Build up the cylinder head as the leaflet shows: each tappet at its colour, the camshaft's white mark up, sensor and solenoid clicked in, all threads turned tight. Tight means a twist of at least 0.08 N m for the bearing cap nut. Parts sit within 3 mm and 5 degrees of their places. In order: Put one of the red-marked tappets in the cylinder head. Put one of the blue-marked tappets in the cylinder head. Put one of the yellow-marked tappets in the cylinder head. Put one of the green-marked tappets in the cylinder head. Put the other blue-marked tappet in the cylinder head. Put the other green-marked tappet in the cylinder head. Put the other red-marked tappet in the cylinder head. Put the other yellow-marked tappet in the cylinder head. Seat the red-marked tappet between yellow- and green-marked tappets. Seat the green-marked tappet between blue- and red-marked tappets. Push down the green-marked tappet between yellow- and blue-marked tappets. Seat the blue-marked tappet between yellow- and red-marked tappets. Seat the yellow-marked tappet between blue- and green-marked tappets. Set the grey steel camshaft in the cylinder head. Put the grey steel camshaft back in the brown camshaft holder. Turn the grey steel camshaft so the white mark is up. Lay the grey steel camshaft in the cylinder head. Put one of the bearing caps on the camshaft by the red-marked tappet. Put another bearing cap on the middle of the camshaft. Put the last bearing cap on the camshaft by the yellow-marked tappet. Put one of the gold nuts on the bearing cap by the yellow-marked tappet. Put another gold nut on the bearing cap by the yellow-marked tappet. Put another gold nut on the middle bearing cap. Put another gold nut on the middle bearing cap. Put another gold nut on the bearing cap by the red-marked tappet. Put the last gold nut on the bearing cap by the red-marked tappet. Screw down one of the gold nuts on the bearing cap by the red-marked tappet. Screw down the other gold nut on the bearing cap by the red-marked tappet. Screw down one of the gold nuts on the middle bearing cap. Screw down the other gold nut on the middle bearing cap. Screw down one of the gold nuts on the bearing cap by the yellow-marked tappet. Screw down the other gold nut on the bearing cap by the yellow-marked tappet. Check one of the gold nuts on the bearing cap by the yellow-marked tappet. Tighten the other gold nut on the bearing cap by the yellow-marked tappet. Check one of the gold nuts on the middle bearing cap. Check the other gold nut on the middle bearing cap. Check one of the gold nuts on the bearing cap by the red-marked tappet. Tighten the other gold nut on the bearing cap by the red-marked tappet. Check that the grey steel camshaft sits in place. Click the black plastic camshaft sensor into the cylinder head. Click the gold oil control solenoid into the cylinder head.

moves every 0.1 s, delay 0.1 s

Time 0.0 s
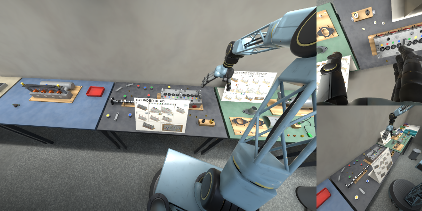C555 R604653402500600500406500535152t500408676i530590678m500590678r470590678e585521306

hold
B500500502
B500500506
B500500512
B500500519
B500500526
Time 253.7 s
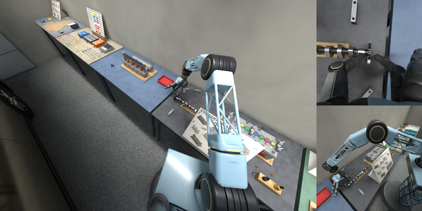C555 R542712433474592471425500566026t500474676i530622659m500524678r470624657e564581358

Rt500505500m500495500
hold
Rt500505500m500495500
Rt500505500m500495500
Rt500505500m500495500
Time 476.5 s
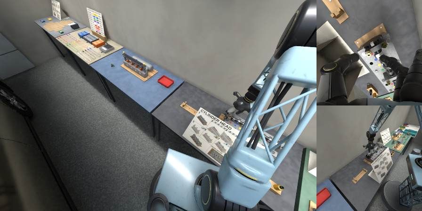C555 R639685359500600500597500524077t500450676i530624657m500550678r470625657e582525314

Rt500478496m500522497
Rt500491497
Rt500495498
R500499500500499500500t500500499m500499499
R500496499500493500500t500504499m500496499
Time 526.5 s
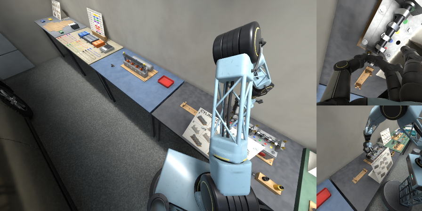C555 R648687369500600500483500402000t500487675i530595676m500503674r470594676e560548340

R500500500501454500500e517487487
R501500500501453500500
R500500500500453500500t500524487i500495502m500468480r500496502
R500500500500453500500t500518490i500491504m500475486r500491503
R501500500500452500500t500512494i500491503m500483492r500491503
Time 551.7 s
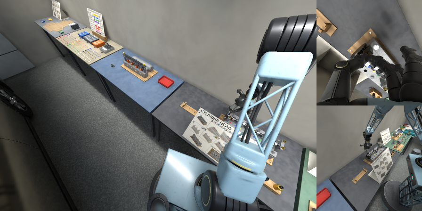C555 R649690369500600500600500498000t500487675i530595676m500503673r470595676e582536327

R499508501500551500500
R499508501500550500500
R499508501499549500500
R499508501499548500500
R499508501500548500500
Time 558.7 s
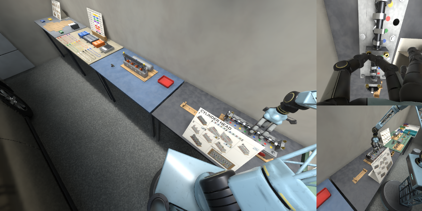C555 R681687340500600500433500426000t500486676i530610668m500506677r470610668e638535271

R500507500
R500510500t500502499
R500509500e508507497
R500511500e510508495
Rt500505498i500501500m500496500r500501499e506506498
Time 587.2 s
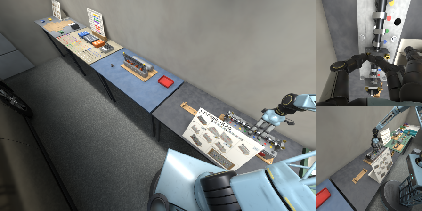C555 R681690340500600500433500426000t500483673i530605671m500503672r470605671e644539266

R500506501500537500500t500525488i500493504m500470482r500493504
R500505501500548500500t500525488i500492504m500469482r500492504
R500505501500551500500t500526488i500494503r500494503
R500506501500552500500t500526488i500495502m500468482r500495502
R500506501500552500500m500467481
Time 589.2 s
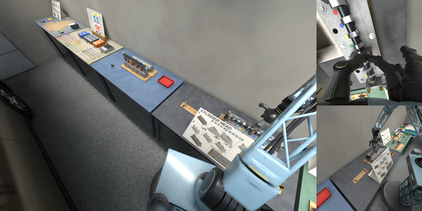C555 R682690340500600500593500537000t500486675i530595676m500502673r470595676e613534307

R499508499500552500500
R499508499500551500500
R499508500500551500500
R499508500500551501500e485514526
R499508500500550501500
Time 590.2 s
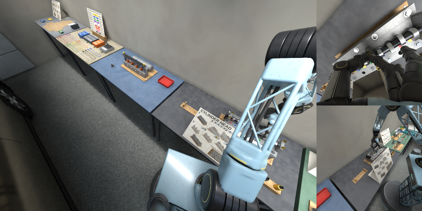C555 R682690340500600500508500400000t500486675i530595676m500502674r470595676e596543328

R499508501500547501500
R499508502500547501500
R499508502500547501500
R499508501499538500500t500528486m500467480e489520518
R499508501499520500500t500525488i500501500m500471484r500501500e494514512
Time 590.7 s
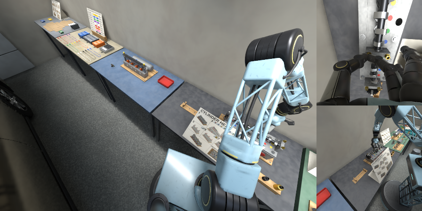C555 R682690340500600501428501431000t500486675i530595676m500502674r470595676e589551337

Rt500521490i500503499m500476488r500503499e500508506
Rt500518492i500506498m500481491r500506498
Rt500514494i500507496m500486495r500507496
R499503500t500511496i500508495m500491498r500508496
R499491500t500507498i500509495m500497501r500509495
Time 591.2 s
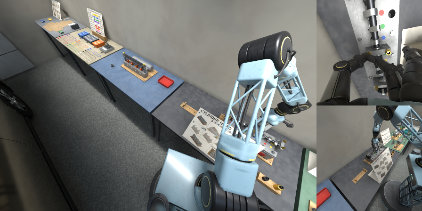C555 R682690340501600500417501444000t500485676i530600674m500502674r470600674e587553340

R498485499500492501500i500510494r500510494
R498487497500474500500t500508497i500508495m500494498r500508495
R498495496500460500500m500493497
R498499497500457500500t500509496m500492496
R498499498500474500500t500510496m500491496
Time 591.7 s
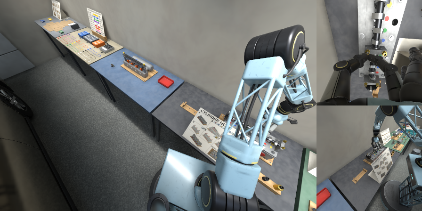C555 R680685339500600500441500419000t500485676i530613666m500503676r470613666e587546334

R499499499500492500500t500511496m500490496
Rt500507498i500492505m500495499r500492505
Rt500503498m500500501r500493504
R500500499500497500500t500503498i500495504r500495503
R499500499500491500500i500501500r500500499
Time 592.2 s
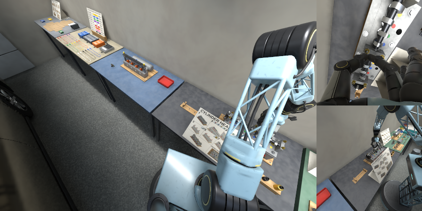C555 R680685338500600500462500408000t500485677i530608669m500504677r470608669e589544331

R499500499500487500500i500502499m500499499r500502499
R500500499500485500500i500502498r500503499
R499500500500484500500r500502499
R499500499500484500500
R499501499500485500500i500501499
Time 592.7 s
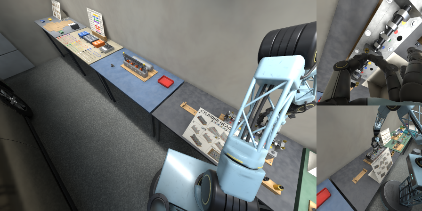C555 R679685338500600500485500401000t500485676i530609669m500505677r470610668e591541328

R499500499500485500500r500501499
R499500499500484500500i500501500
R499500499500484500500
R499500498500480500500
R498500498500467500500
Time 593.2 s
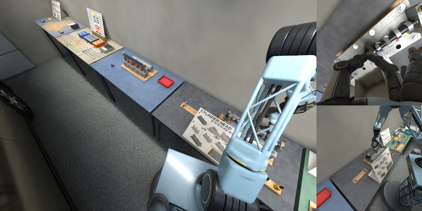C555 R679685337500600500515500401000t500485676i530611668m500505677r470610668e593539325

R498500498500456500500
R498500497500453500500
R498500497500452500500
R498500497500451500500
R498499497500451500500m500499500
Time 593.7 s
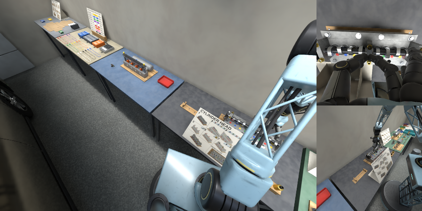C555 R678686336500600499580500440000t500485676i530611668m500505677r470610668e600533315

R498500497500451500500
R498500498500450500500
R498500497500450500500
R498500497500450501500
R498500498500450501500
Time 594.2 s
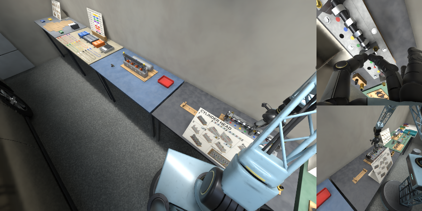C555 R677686335501600500595500530000t500485676i530611668m500506677r470610668e607528303

R498500498500450500500
R498500497500450500500
R498500497500449500500
R498500497500449500500e512498482
R498500497500448500500
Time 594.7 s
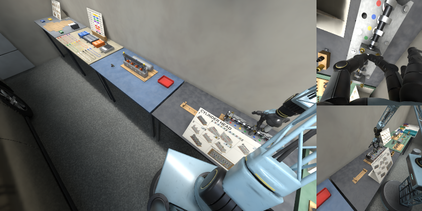C555 R676686334500600500529500596000t500485676i530611668m500506677r470610668e615526292

R497500497500448500500
R498500497500448500500
R498500497500448501500
R498501497500448501500
R498501497500447500500
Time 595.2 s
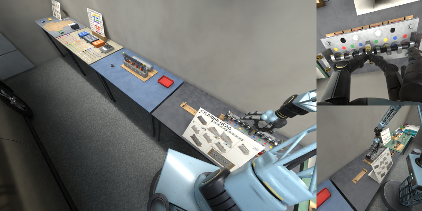C555 R674686332500600500436500577000t500485676i530611668m500506677r470610668e622526281

R497500497500448500500
R497500497500449500500
R497501497500450500500
R497501497500450500500
R497501496500452500500
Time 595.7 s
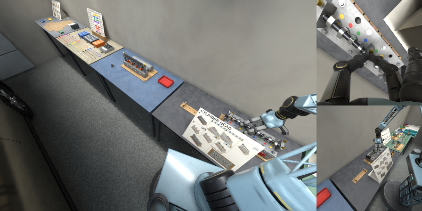C555 R673686330500600500401500489000t500485676i530611668m500506677r470610668e630528270

R497501496500457500500
R497502496500464500500
R498502498500480501500
R499500500500494501500
Rm500498500
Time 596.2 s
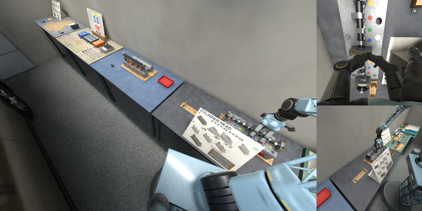C555 R671687329500600500432500427000t500485676i530611668m500506677r470610668e636530261

hold
R500501499m500498499
R500506499
R500510500500501499500
R500510500
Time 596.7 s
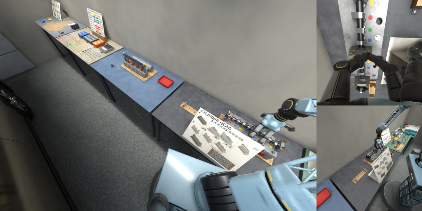C555 R671687329500600500432500427000t500485676i530611668m500505677r470610668e637531261

R500511500
Rt500509496i500501499m500491497r500501499
Rt500508497m500492499
Rt500505499i500503498m500496501r500503498
Ri500504497r500504498
R501509501500505501500t500506499i500504497m500495501r500504497
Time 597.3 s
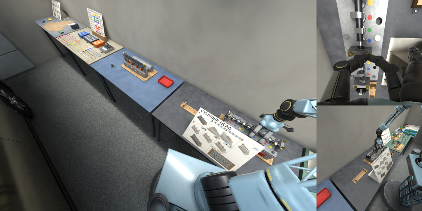C555 R672688329501600500432500427000t500486675i530612667m500504674r470611667e637531263

R501509502500523501500i500503498r500503498
R501510502500541500500i500502498
R500510502500550500500r500502499
R501510502500552500500i500501499e486497528
R501510502500553500500
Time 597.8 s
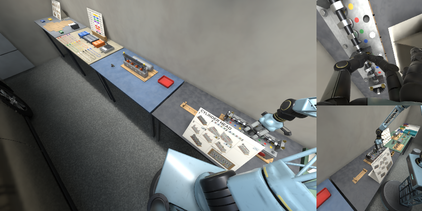C555 R672688329500600500405500470000t500486676i530616664m500504675r470617663e633529268

R501510502500553500500t500506498
R501510501500553500500t500507497m500494499
R502510501500554500500t500508497i500499501m500493499r500498501
R502510501500555500500i500498502m500492499
R502509500500556500500t500509496i500497502m500491498r500498502
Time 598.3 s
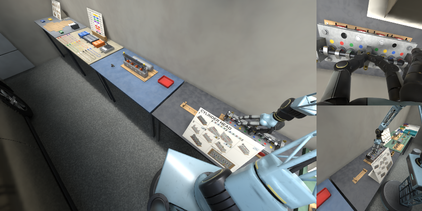C555 R671689329500600500423500564000t500486676i530617663m500504674r470616664e624526280

R502509500500556500500t500510496i500497502m500490498r500498501
R502509500500555500500t500511496m500489497r500497502
R502509499500555500500t500511495i500498501m500488496
R501509499500555500500t500512495i500498502m500487496r500499501
R501509499500555500500t500513495m500486495r500498501
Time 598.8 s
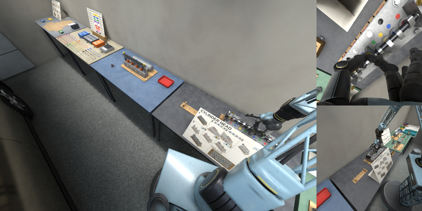C555 R672689330500600501516500599000t500486676i530613666m500503674r470613666e616526291

R501509498500555500500t500514494i500498502m500485494
R500509498499555500500m500484494r500498501e485508528
R500509498499555501500t500515493m500483493r500498501e485509529
R499509498500554501500t500516493m500482492r500498502
R499509498500553500500m500481492r500498502
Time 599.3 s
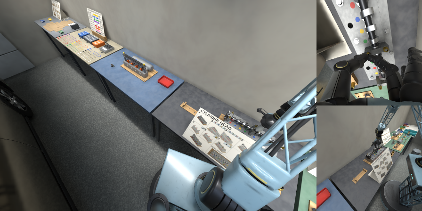C555 R673689329500600500593500537000t500486676i530611668m500503674r470610668e607527303

R498509499499552500500t500517492i500499500m500480491r500498502
R498509499499552501500t500518492m500479491r500497501
R498509499500551501500i500498501m500478490r500498501
R498509500500551500500t500519491i500496502m500477489r500498501
R497509500499551500500t500520491i500496503m500476488
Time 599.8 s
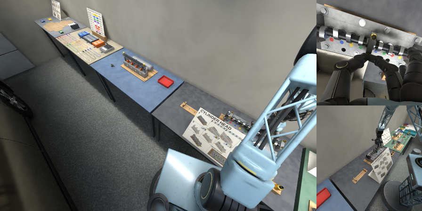C555 R673689329500600501583500444000t500486676i530609668m500503674r470606670e599531314

R497509501499550501500t500520490i500496502m500475487r500498501
R497509501500549501500t500521490i500497502m500474487r500498501
R498509501500549500500t500522489m500473486r500498501e486518525
R498509502500548500500i500498501m500472485r500498501e485520526
R498509502500547501500t500523489i500498501m500471485r500497502
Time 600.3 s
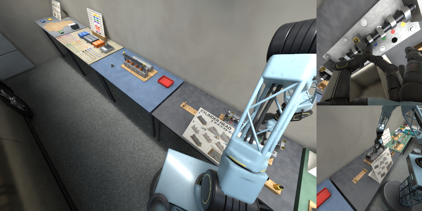C555 R672689329500600500503500400000t500486676i530604672m500503674r470604671e590537325

R498509502500546501500t500524488i500498501m500470484
R499509502500546501500i500498501m500470483r500497501
R499509502500546500500t500525487i500497501m500469482r500498501
R499509502499536500500t500526487i500497501m500468482r500498501
R499509502499518501500t500526486i500498501m500467480r500498501
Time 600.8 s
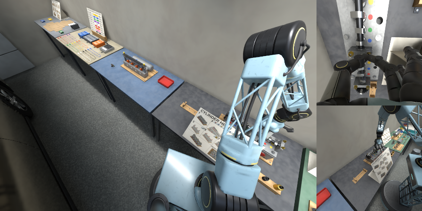C555 R672689328501600501426501433000t500486676i530601673m500503674r470600673e583545335

R500509502500505501500t500527486i500498501m500466480
Rt500528485m500466479r500498501
Ri500498501m500465478r500498501
R500505502t500529484i500498501m500464477r500497501
R500497502i500498501
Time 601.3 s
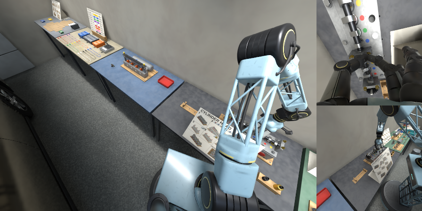C555 R672689329500600500416500446000t500486676i530598675m500503674r470598675e582547337

R499494502500489500500i500498501r500498501e498495496
R500495500500471500500i500498501m500463476
R500498499500459500500
R502500499500455500500
R500500500500454500500
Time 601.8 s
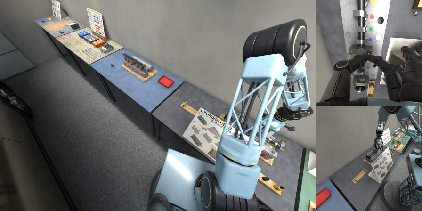C555 R672687329500600500441500419000t500486676i530595676m500503675r470595676e583543332

R500500500500453500500
R501500500500453500500
R501500500500453500500t500524487i500492503m500470481r500492503
R500500500500452500500t500518491i500491504m500477488r500491504e513488481
R500500500500451500500t500512494i500491503m500486493r500491503
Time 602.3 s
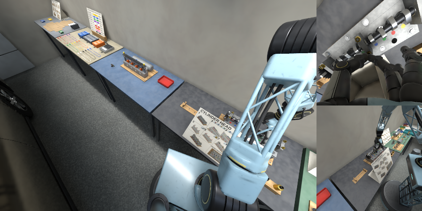C555 R672687329500600500526500403000t500486676i530593677m500503675r470593677e591535321

R500500500500450500500t500506497i500491503m500494498r500491503
R501500500501450500500t500500499i500495501m500503501r500495501
R500500500500450500500i500509497r500509497
R500500500500450500500i500518493r500518493
R500500500500449500500i500520491r500520492
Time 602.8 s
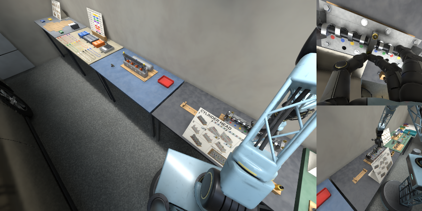C555 R672687329500600500594500465000t500484676i530584680m500505676r470584680e599529310

R500500500500448500500t500509495i500516492m500488494r500516492
R500500500500448500500t500520490i500509495m500473484r500509495
R500500501500448500500t500521489i500496503m500472482r500496502
R500500500500448500500t500514493i500492505m500480489r500492505
R500500500500449500500t500507496i500492504m500489494r500492504e513497483
